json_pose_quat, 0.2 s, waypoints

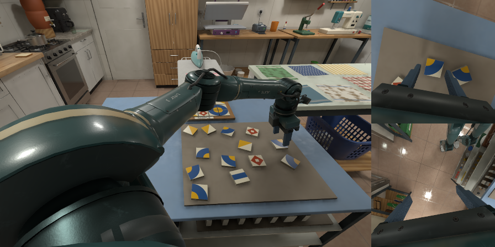R 300 -376 1241, 0 0 -100, 0 100 0, 110. L 660 258 962, 21 -12 -97, -49 -87 0, 60. Base. Head 55 38. Camera 79 70 1406, 45 65 -61, 82 -57 0
{"right": {"position": [0.300, -0.376, 1.241], "rotation": [0.000, 0.001, -1.000, 0.000], "gripper": 0.110}, "left": {"position": [0.660, 0.258, 0.962], "rotation": [0.033, 0.959, -0.253, 0.120], "gripper": 0.060}, "base": [0.000, 0.000, 0.000], "head": [0.959, 0.662]}

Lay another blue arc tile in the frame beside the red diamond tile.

{"right": {"position": [0.300, -0.375, 1.241]}, "left": {"position": [0.666, 0.252, 0.954], "rotation": [0.034, 0.958, -0.253, 0.129]}, "head": [0.941, 0.664]}
